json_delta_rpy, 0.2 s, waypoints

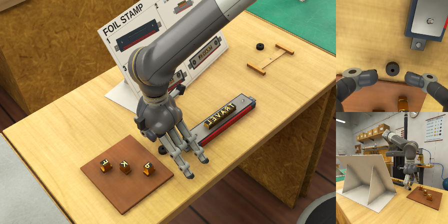R 487 557 27, 0 -1 -100, -99 -17 0, 41, tips 0 -34 158, 30 121 160, 0 30 160, -30 124 157. Camera -109 920 882, 58 -38 -72, -61 -79 -7

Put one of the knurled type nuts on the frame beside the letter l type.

{"arm": {"position": {"x": 0.1, "y": 0.4, "z": -11.3}, "rotation": {"roll": 0.6, "pitch": -0.4, "yaw": 0.0}, "grip": 0.23, "thumb": {"thumb_x": 0.0, "thumb_y": 3.0, "thumb_z": 0.0}, "index": {"index_x": 0.0, "index_y": 3.0, "index_z": -3.0}, "middle": {"middle_x": 0.0, "middle_y": -2.3, "middle_z": 0.0}, "ring": {"ring_x": 0.0, "ring_y": -0.1, "ring_z": 0.1}}}
